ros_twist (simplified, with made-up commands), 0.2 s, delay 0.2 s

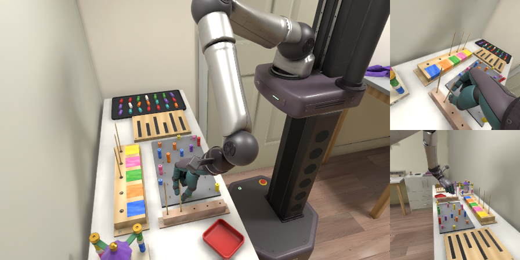R 526 259 73, 32 12 -94, 38 -92 1, 2, tips 15 34 124, 16 59 125, 7 44 74, -10 41 66, -22 39 59. Base. Camera 614 699 611, -23 -78 -59, -96 29 -1

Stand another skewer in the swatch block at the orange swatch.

twist: {linear: {x: 0.001, y: 0.001, z: -0.022}, angular: {x: 0.00, y: 0.00, z: 0.00}}
gripper: {position: 0.002}
thumb: {thumb_x: 0.000, thumb_y: 0.000, thumb_z: 0.000}
index: {index_x: 0.000, index_y: 0.000, index_z: 0.000}
middle: {middle_x: 0.000, middle_y: 0.000, middle_z: 0.000}
ring: {ring_x: 0.000, ring_y: 0.000, ring_z: 0.000}
little: {little_x: 0.000, little_y: 0.000, little_z: 0.000}
cmd_vel: {linear: {x: 0.000, y: 0.000}, angular: {z: 0.00}}
